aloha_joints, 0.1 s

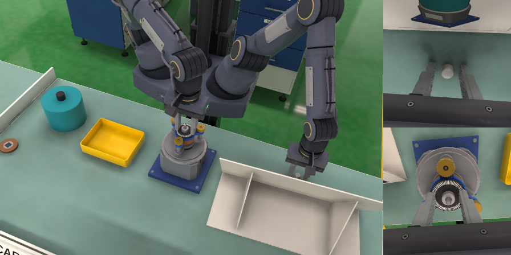R joints -36 49 13 70 -24 79 54, 444 115 182, 0 0 -100, 0 -100 0, 36. L joints 27 23 -16 106 -14 39 -30, 351 465 14, 0 0 -100, 1 -100 0, 36. Torso joints 477. Base. Camera 1066 334 916, -64 -21 -74, -36 93 4
[0.465, 0.403, -0.274, 1.851, -0.253, 0.685, -0.519, 0.32, -0.636, 0.853, 0.226, 1.217, -0.417, 1.372, 0.947, 0.32, 0.477, 0.000, 0.000, 0.000]

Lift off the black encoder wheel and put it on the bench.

[0.463, 0.401, -0.274, 1.852, -0.254, 0.686, -0.518, 0.32, -0.636, 0.852, 0.226, 1.217, -0.416, 1.371, 0.947, 0.00, 0.477, 0.000, 0.000, 0.000]
